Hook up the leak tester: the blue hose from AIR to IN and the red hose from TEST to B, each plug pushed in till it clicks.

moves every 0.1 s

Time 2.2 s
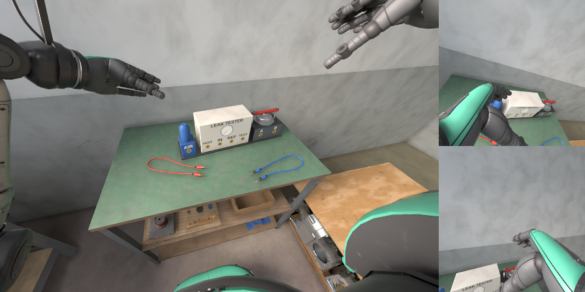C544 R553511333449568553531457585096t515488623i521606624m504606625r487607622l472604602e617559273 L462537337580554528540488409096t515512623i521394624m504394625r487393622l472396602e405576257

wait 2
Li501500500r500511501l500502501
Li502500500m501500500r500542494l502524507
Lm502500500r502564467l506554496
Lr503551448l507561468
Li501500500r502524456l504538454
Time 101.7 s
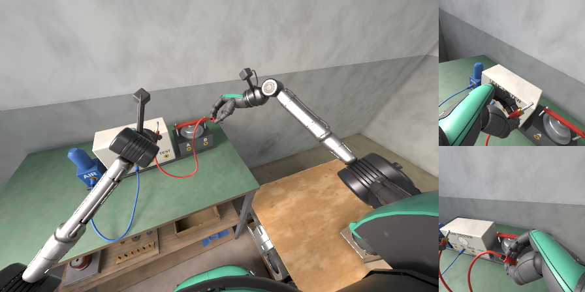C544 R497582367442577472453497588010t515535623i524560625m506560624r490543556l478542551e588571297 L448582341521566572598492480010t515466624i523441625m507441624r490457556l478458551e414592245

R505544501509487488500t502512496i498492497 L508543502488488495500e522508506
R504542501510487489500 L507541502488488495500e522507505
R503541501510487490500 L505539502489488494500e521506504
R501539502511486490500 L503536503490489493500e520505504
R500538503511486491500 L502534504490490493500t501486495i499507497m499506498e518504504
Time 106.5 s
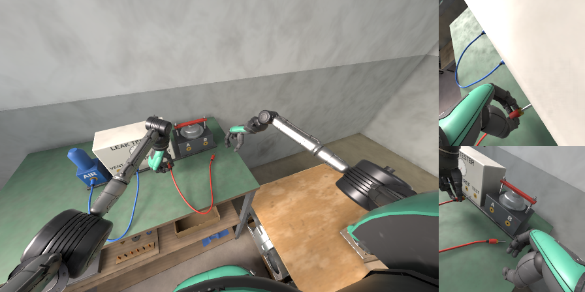C544 R516622372482597481427500569027t515526624i524568626m506568625r490540566l478539560e588574295 L446628349537591519580458543010t514466624i525441625m506440625r490457556l478458551e432582268

L494499512497498498500e502483513
L495499511e502485511
L496499509
L496499507t502486495i498506498m499508496
L497499506
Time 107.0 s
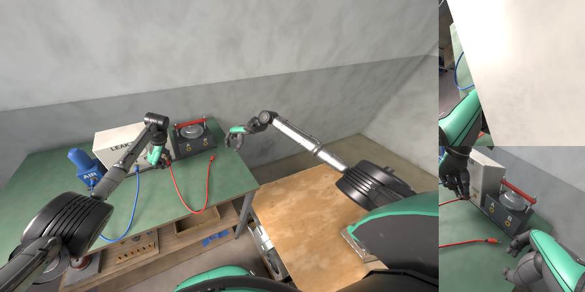C544 R516622372482597481427500569027t515526624i524568626m506568625r490540566l478539560e588574295 L444628354539590518578458546010t514466624i525441625m506440625r490457556l478458551e433575273

hold
L499499501
hold
hold
L499500501t502482493i499508497m500509496
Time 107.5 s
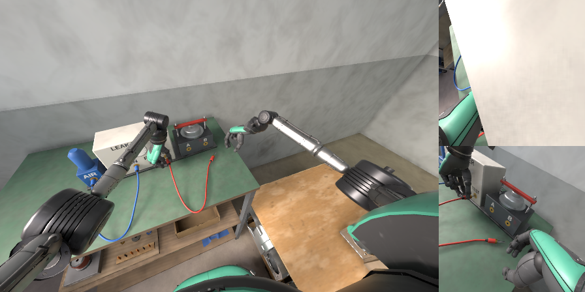C544 R516622372482597481427500569027t515526624i524568626m506568625r490540566l478539560e588574295 L443628355539590518578458546010t514466624i524441625m505441624r490457556l478458551e434574274

Lt504471487i498514494m500514493r500500501
L500499503t505468485i497515494m500516492
L499498504t505468485i497515494
L498498504m498517491r500500499
L497498504i497516494
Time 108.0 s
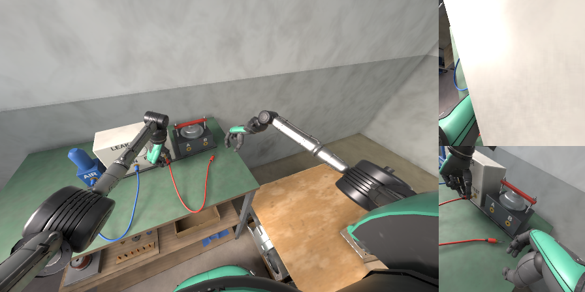C544 R516622372482597481427500569027t515526624i524568626m506568625r490540566l478539560e588574296 L443628356539591517578458546009t514465624i525442625m507441624r490457556l478458551e434573275

L497499506i496515494
L497500506
L497500506t508468485m501516492
L498499507
L498499507
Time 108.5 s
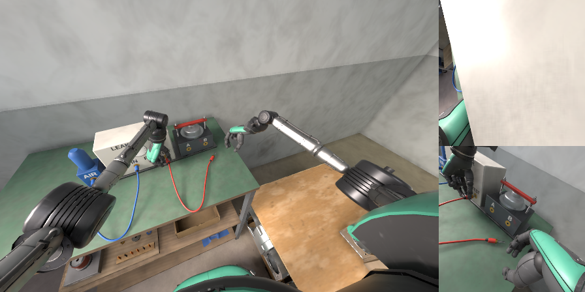C544 R516622372482597481427500569027t515526624i524568626m506568625r490540566l478539560e588574296 L442628357539591517578458546009t513465624i523442625m506441625r490457556l478459551e435571276

L498499506
Li498516493m499517491
hold
hold
hold
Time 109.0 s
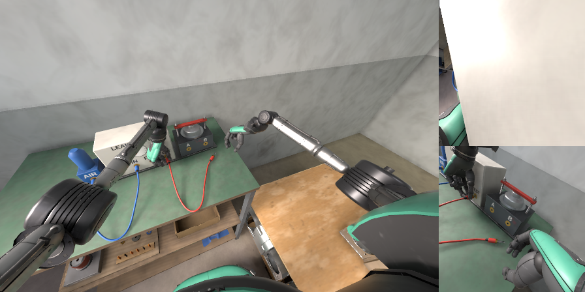C544 R516622373482597481427500569027t515526624i524568626m506568625r490540566l478539560e588574296 L442628358539591517578458546008t512465623i525442625m505441625r490457556l478459551e436570277

L499499503t507475490i497512495m501512494
Lt503491498i499504499m500504499
L500500502t500501500i500499500m499500500
Lt500501500m499499500
L501501501t501502500i500499500m500498500
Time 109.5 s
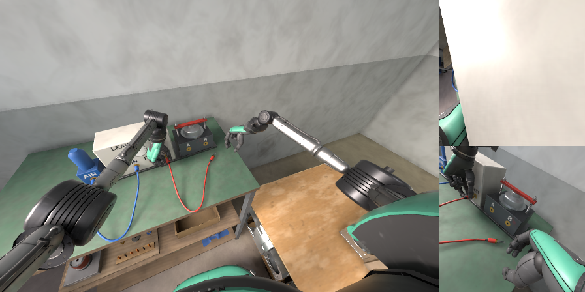C544 R516622372482597481427500569027t515526624i524568626m506568625r490540566l478539560e588574296 L442628358539590518578458546012t511467624i525440625m504439625r490457556l478459551e436570276

L502500500t501502500i500498500m500498500
L502500499t501506500i500495500m500495500r500501501l500501501
L501500498t502505500i499494500m501495500r500501502
L502500495501500501500r500502506l500501504
L503499492502500501500t502501500i499498500m502499500r500501504l501501504
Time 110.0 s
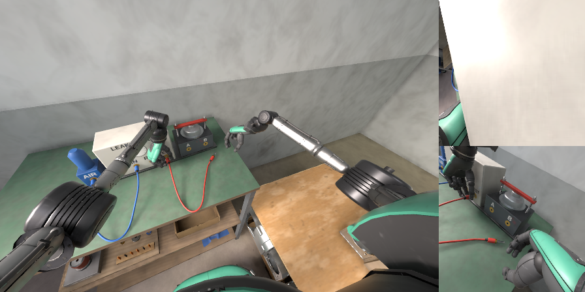C544 R516622372482597481427500569027t515526624i524568626m506568625r490540566l478539560e588574295 L442628357538591518578458546024t513472624i524434625m505433625r490458558l478460552e435572275

L505499489503501501500r500503504l501501506e488517487
L507500486503501502500r500502503e485516486
L506500487503501502500r500501503l500500504e486512488
L505500490r500500502l500500502e489507491
L503500495501501500500r500500502
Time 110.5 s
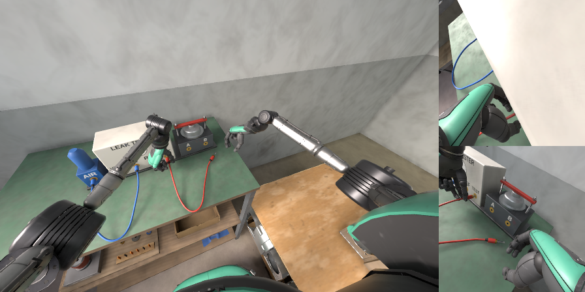C544 R516622372482597481427500569027t515526624i524568626m506568625r490540566l478539560e588574295 L445628351536591523580458542024t514473624i523433625m506433625r490461564l478461559e429579269

Lr500500502
Lr500499501
Lr500499501
hold
hold
Lt507487500i498513498m498494500
